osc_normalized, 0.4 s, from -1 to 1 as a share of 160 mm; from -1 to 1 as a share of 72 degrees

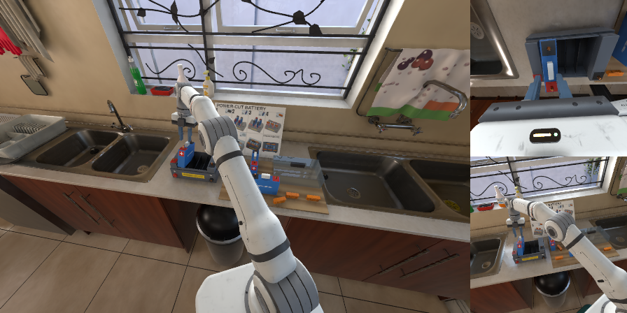R 725 194 201, -15 17 -97, -42 -90 -9, 31. Base. Camera 5 129 673, 73 -19 -66, -26 -97 0

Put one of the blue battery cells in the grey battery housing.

[0.044, -0.050, -0.014, 0.052, 0.049, -0.001, 0.42, 0.000, 0.000, 0.000]
